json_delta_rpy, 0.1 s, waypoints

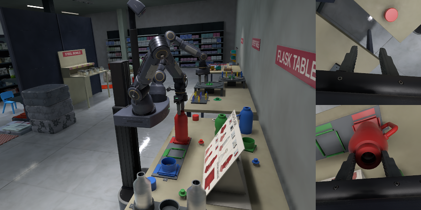R 300 -93 224, 0 0 -100, 20 98 0, 49. L 389 418 306, 0 0 -100, -82 -57 0, 41. Base. Camera 572 -1365 690, -30 90 -30, 95 30 -6

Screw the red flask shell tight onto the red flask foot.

{"right": {"position": {"x": 0.1, "y": 0.0, "z": -4.3}, "rotation": {"roll": 0.0, "pitch": 0.0, "yaw": -0.1}, "grip": 0.35}, "left": {"position": {"x": 0.0, "y": 0.7, "z": -0.4}, "rotation": {"roll": 0.3, "pitch": -0.1, "yaw": 0.3}}, "base": {"forward": -0.3, "left": 0.1, "turn_left": 0.0}}
